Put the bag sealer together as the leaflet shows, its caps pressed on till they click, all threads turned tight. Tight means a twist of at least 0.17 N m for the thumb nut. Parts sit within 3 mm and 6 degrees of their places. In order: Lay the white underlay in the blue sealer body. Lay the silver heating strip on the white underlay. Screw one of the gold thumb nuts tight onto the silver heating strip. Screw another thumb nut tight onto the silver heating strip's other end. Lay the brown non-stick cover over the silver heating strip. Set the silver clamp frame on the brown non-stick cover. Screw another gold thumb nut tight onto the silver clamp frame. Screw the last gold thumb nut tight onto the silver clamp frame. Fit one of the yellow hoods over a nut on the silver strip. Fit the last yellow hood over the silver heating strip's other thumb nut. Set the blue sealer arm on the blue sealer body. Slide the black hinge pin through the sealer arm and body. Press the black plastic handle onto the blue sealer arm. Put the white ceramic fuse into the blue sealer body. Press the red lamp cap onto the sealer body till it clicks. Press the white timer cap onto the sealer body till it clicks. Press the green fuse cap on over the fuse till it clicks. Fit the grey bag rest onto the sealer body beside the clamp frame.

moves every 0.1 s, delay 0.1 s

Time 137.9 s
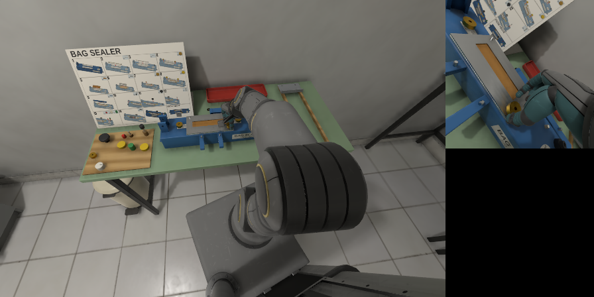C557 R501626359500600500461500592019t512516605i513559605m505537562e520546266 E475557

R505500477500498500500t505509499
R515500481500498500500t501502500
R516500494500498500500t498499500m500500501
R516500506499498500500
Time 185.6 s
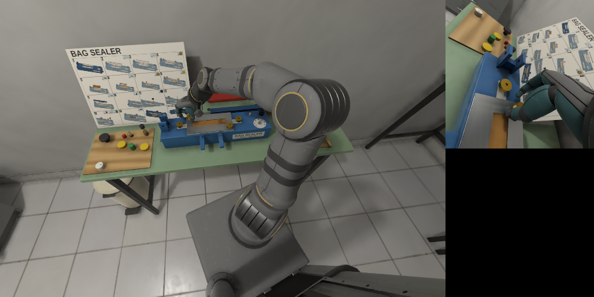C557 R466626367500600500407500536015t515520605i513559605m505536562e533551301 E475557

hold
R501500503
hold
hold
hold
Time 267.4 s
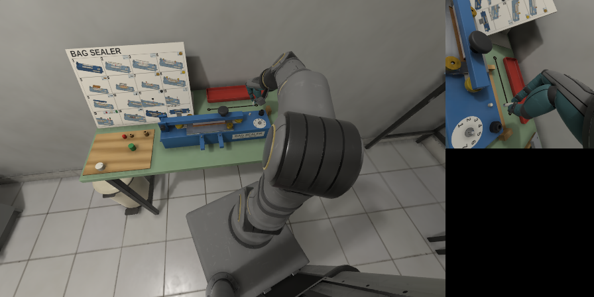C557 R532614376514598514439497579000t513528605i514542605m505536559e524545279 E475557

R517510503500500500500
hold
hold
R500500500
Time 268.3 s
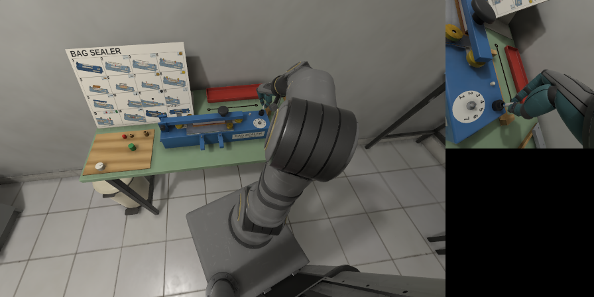C557 R538618377516598514439499579000t513528605i514542605m505536559e525545282 E475557

R499505504
R500503504
R500503503
R500503503
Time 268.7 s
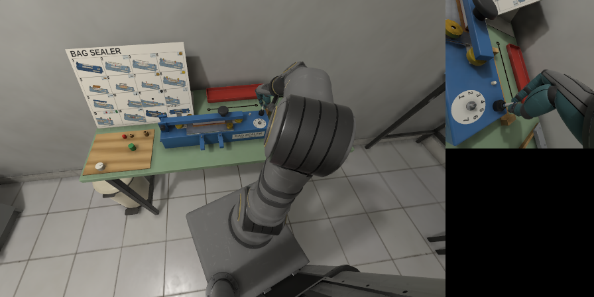C557 R538620378517598513439500579000t513528605i514542605m505536559e525545284 E475557

hold
R500502501
R500502499
hold
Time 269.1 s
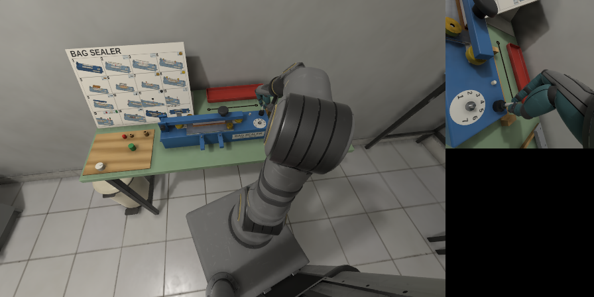C557 R538621378517598513439500579000t513528605i514542605m505536559e525545284 E475557

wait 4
R499501501
hold
hold
hold
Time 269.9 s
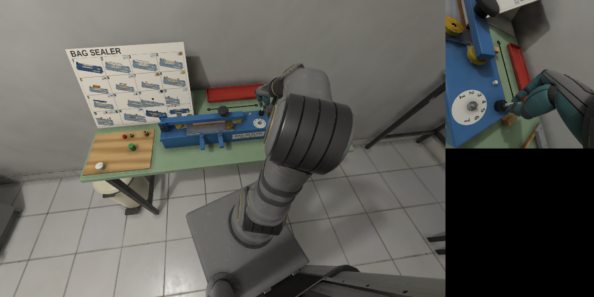C557 R538621378517598513439500579000t513528605i514542605m505536559e525545284 E475557

R500504500
R500508500
R500508500
hold
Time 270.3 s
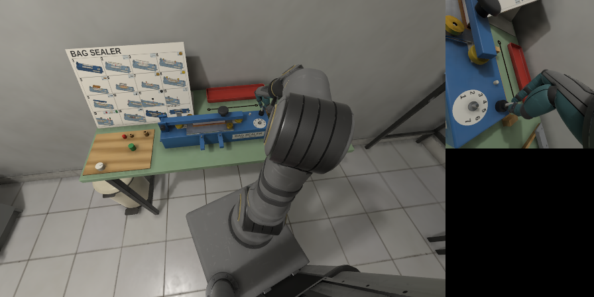C557 R538623378517598513439500579000t513528605i514542605m505536559e525545285 E475557

hold
hold
Rt501504499i500499500m500500499
Rt500501500
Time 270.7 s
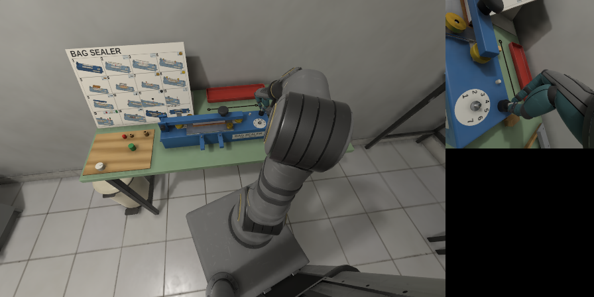C557 R538623378517598513439500579000t513528605i514543605m505536559e525545285 E475557

Rt500499500i500501500m500500501
Rt500498500m500500501
Rt500498500i500501500
Rt500497500i499502501
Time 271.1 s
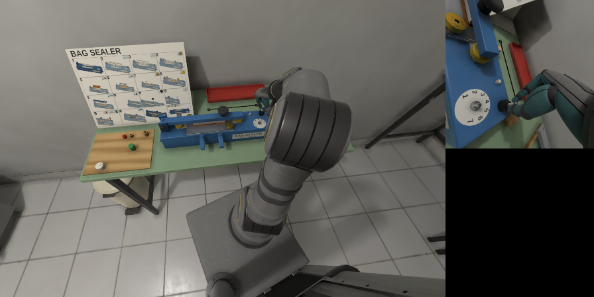C557 R538623378517598513439500579002t512526605i514544606m505536559e525545285 E475557

Rt500495500i499507501
Rt500495500i499510500m500500502
Rt500498499
Rt500501499
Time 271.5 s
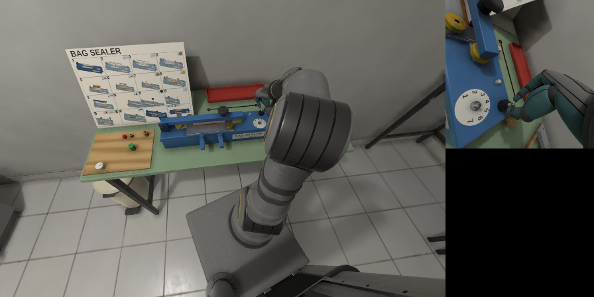C557 R538623378517598513439500579010t512522604i513553606m505536561e525545285 E475557

Rm500500501
hold
Rm500500501
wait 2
R499491500t501495501i500506500
R495481500t501493501i500508500
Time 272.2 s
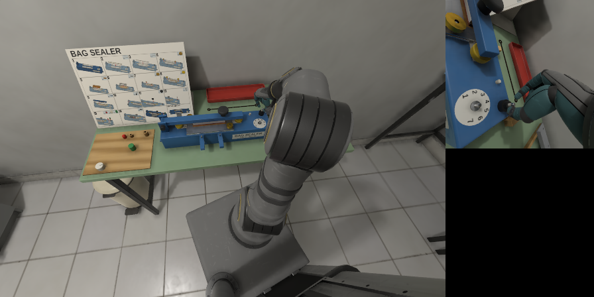C557 R537623378517598513439500579011t512522604i513555606m505537562e525545285 E475557

R479472498
R462470496499500501500t500497500
R447471494498500502500
R441474493
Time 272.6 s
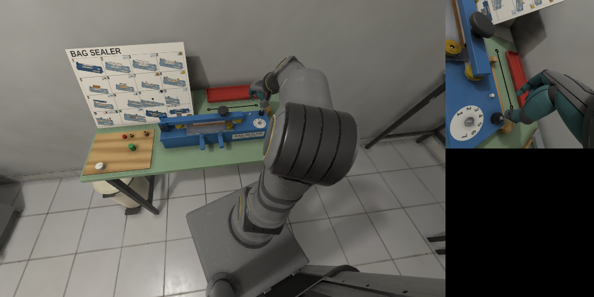C557 R524612376516598512439501579020t513517605i513562606m505537562e524545278 E475557

R438478493498500503500
R437483493
R436488493498500503500
R435493492498500503500
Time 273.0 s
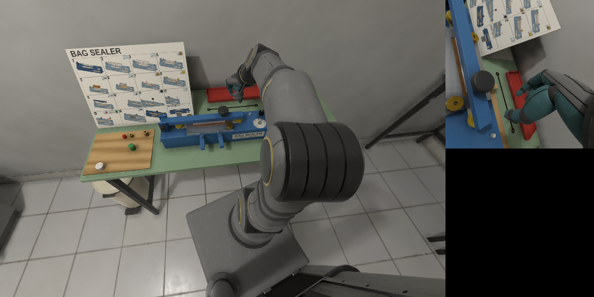C557 R502606373514599510439501579020t513517605i513562606m505537562e522545273 E475557

R434497492
R434500492498500503500
R434502493
R435504493498500503500
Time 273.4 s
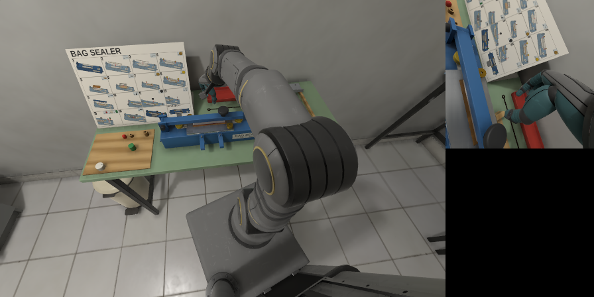C557 R482606370511599508439501580020t513517605i513562606m505537562e520545275 E475557

R435505493
R435506492498500503500
R435507492
R435507492498500503500
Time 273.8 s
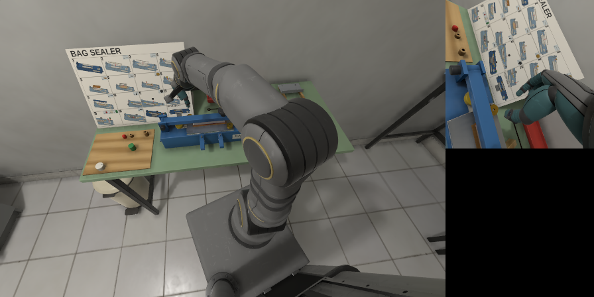C557 R457608367509599505439501580020t513517605i513562606m505537562e518545283 E475557

R435507492499500503500
R435508492499500503500
R436512492499500503500e479513536
R438518492498500503500
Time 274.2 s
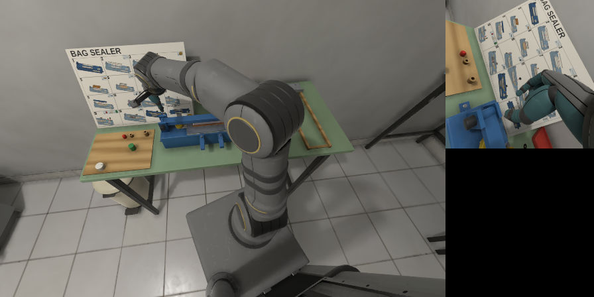C557 R437611364507600504439501580020t513517605i513562606m505537562e511549295 E475557

R442526493498500503500
R445533494499500503500
R447539494499500503500
R450542494499500503500
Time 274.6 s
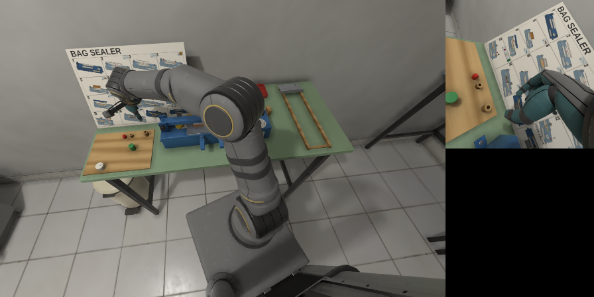C557 R416621362504600502440501580020t513517605i513562606m505537562e500556306 E475557

R451542494499500503500
R454540495499500503500
R463532496
R474523498
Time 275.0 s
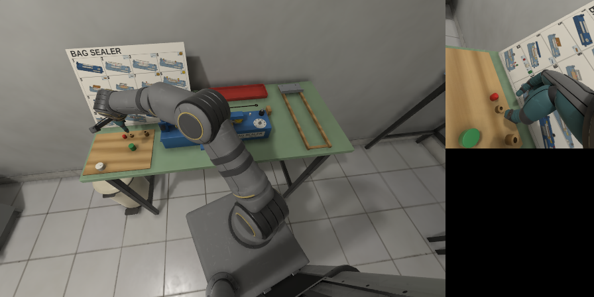C557 R400635359501600500440501580020t513517605i513562606m505537562e487567310 E475557

R486512499
hold
R500501501500500501500
hold
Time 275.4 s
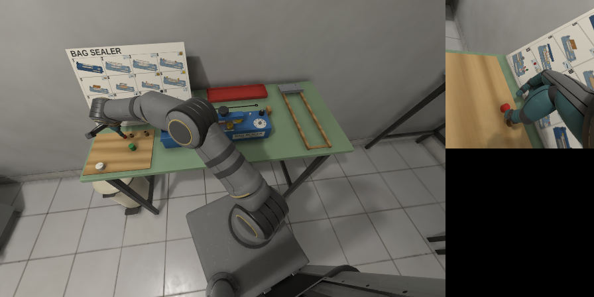C557 R396639359501600500440500580020t513517605i513562606m505537562e484570311 E475557

hold
R501499500
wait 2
R502498500
hold
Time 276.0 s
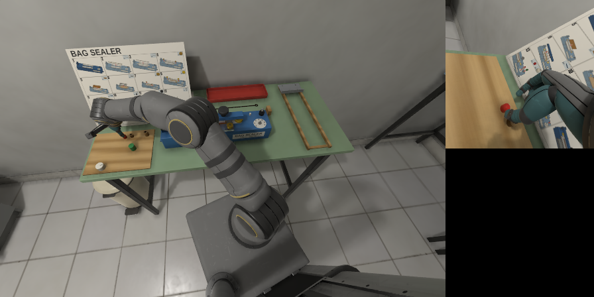C557 R396639359500600500440500580020t513517605i513562606m505537562e484570311 E475557

hold
hold
R502507500t500504500i500496500
R502513499t500506500i500494500
R502517499i500494500
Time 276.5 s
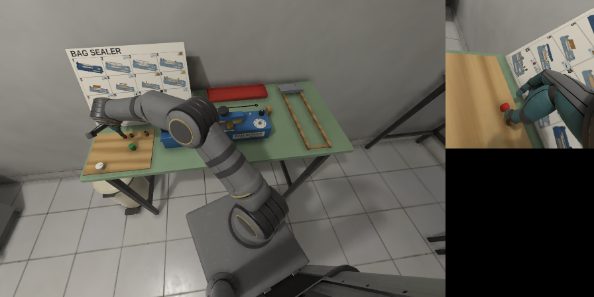C557 R397639359500600500440500580017t513518605i513561606m505536562e484570311 E475557

R501515499t500505500i500493500
R502510500t500505500i500493500
Ri500493500
Rt499504500i500493500
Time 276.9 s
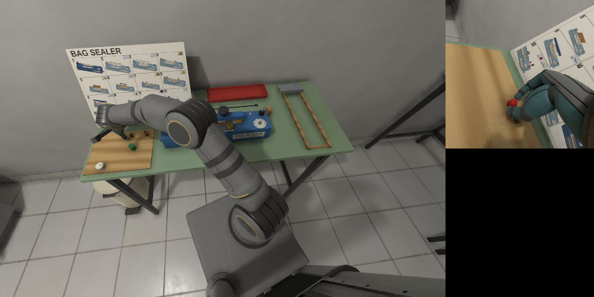C557 R397644359500600500440500580006t513525605i513552606m505536562e483571311 E475557

Rt499501500i500497500
Rt500505499i501494498m500500499
Rt501509497i502491496m500500497
Rt501512496i502488495
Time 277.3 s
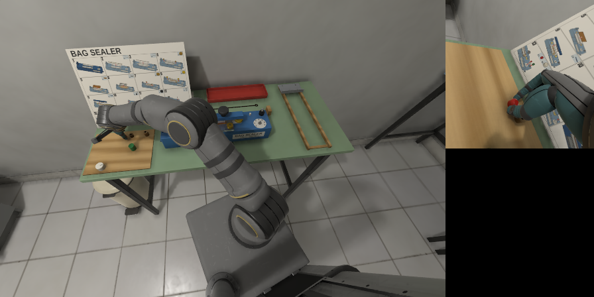C557 R397644359500600500440500580005t513525605i513550606m505537562e483571311 E475557

R500498500i502489496m500500497
R500489500t501512496m500500497
R502478501
R512463502m500500497
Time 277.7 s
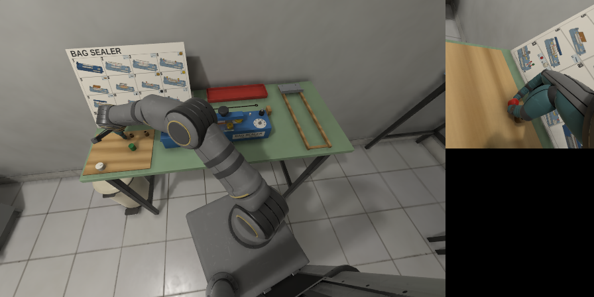C557 R397643358500600500440500580004t513527604i514549605m505537558e484570310 E475557

R524454504
R538451505
R547454506i501488496m500500498
R552456507
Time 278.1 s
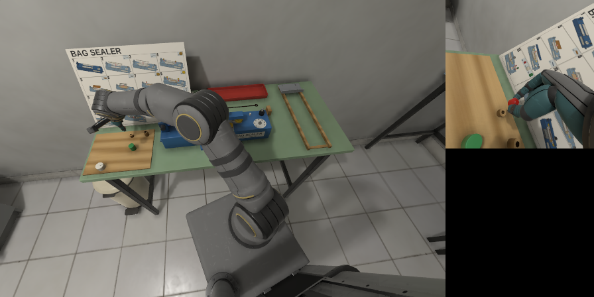C557 R405628360500600500440500580003t513527604i514549606m505537556e494560307 E475557

R553457508
R554458508t502511497i502488496m500501498
R555461508
R559469508
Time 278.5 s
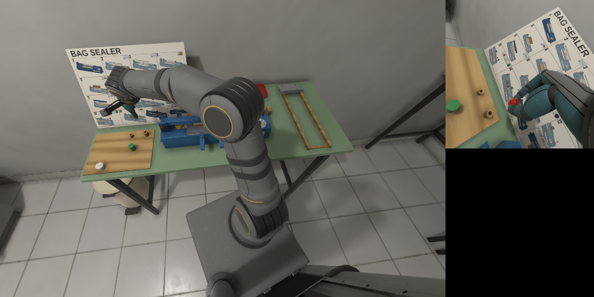C557 R423613362500600500440499580004t513527604i513549606m505537554e508551300 E475557

R562478508
R566487509
R567491509
R568493510
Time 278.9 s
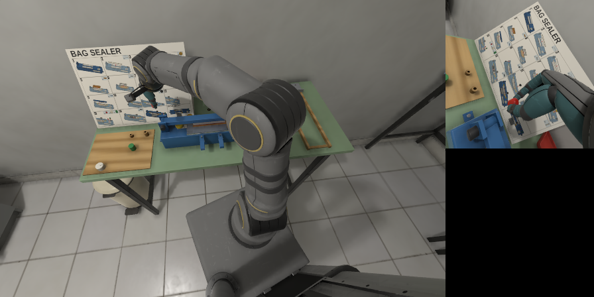C557 R445606365500600500439500580004t514527604i513549606m505538553e517546288 E475557

R567493510
R567493510
R567493510
R567494509
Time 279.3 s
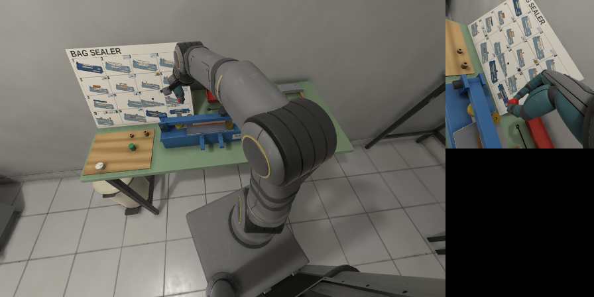C557 R471603369500600500440500580004t514527604i513549606m505538553e519545278 E475557

R567494509
R567496509
R567498510
R567502510
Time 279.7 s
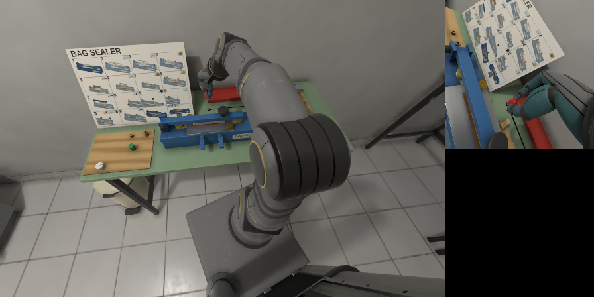C557 R491601371500600500439500580004t514527604i513549606m505538553e520545276 E475557

R565507509
R561519508
R555532508
R547544507
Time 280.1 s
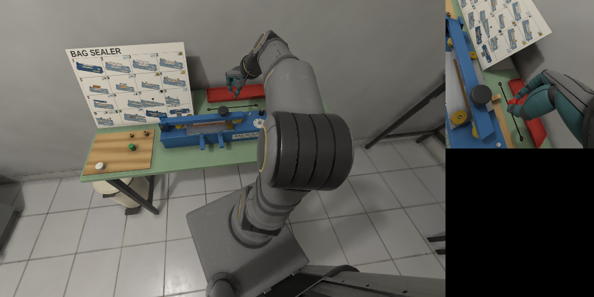C557 R513605374500600500439500580004t514527604i513549606m505538553e523545280 E475557

R538548506
R526543503t500511497
R514533502
R506519501
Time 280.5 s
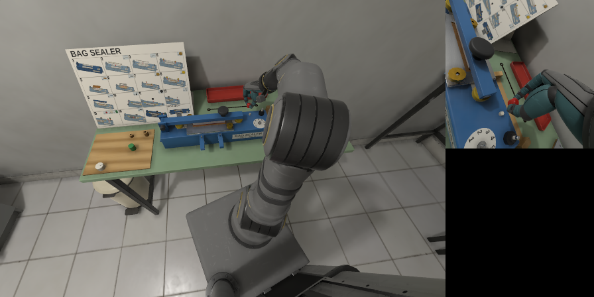C557 R526622376500600500439500580004t514526604i513549606m505538553e525546287 E475557

hold
hold
hold
hold
hold
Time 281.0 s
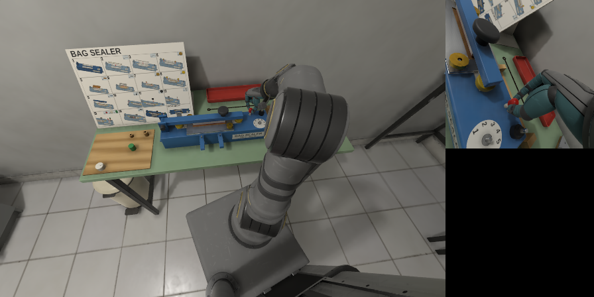C557 R527624376500600500439500580004t513526604i513549606m505538553e526546288 E475557

R499500501
R499501501
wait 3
R500504500
R501507500
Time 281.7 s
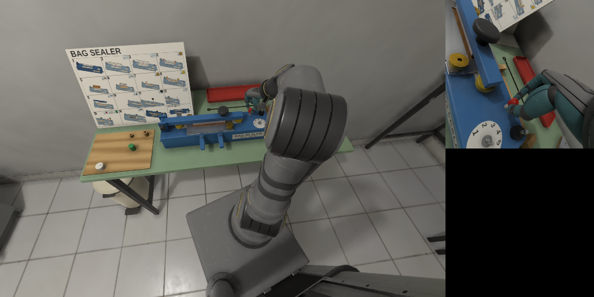C557 R526624376500600500439500580004t513526604i513549606m505538553e526546288 E475557

R501508500
R501506500
R500504501
R499503502
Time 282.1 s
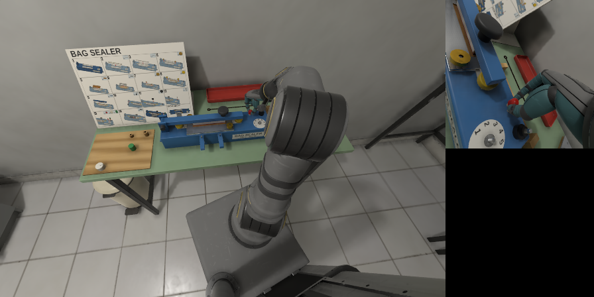C557 R527627376500600500440500580004t513526604i513549606m505538553e526546289 E475557

R499503502
R500503500
hold
R500501500
